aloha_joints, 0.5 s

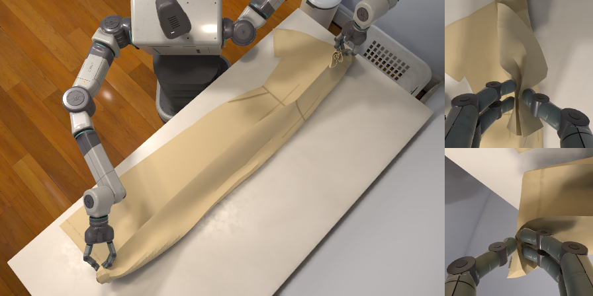R joints 118 22 -97 52 46 -36 -56, 1053 -232 156, 90 0 -43, -17 91 -37, 3, tips 0 -10 143, 12 9 144, -12 10 145. L joints 81 143 -48 95 -60 107 4, 263 642 249, -4 -3 -100, 79 61 -5, 5, tips 0 12 145, 12 -11 147, -12 -9 146. Torso joints 51. Camera 1018 182 1351, -31 0 -95, 0 100 0
[1.407, 2.495, -0.835, 1.663, -1.051, 1.875, 0.074, 0.04, 0.000, 0.012, 0.145, 0.012, -0.011, 0.147, -0.012, -0.009, 0.146, 2.066, 0.384, -1.700, 0.914, 0.800, -0.635, -0.978, 0.02, 0.000, -0.010, 0.143, 0.012, 0.009, 0.144, -0.012, 0.010, 0.145, 0.051]

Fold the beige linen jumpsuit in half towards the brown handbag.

[1.405, 2.495, -0.834, 1.661, -1.052, 1.876, 0.073, 0.00, 0.000, 0.002, 0.141, 0.012, -0.003, 0.143, -0.012, -0.004, 0.143, 2.064, 0.581, -1.737, 1.185, 0.666, -0.694, -0.877, 0.00, 0.000, 0.005, 0.135, 0.012, -0.001, 0.140, -0.012, -0.001, 0.140, 0.051]
